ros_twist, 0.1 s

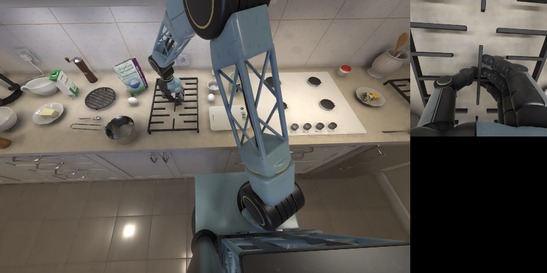R 653 348 30, 14 -3 -99, -2 -100 3, 1, tips 0 -11 175, 30 13 178, 0 13 177, -30 11 177. Base. Camera 6 201 712, 49 -2 -87, -5 -100 0

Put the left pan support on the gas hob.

twist: {linear: {x: 0.000, y: 0.001, z: 0.066}, angular: {x: 0.03, y: 0.09, z: -0.07}}
gripper: {position: 0.000}
thumb: {thumb_x: 0.000, thumb_y: 0.000, thumb_z: 0.000}
index: {index_x: 0.000, index_y: 0.000, index_z: 0.000}
middle: {middle_x: 0.000, middle_y: 0.000, middle_z: 0.000}
ring: {ring_x: 0.000, ring_y: 0.000, ring_z: 0.000}
cmd_vel: {linear: {x: 0.000, y: 0.000}, angular: {z: 0.00}}
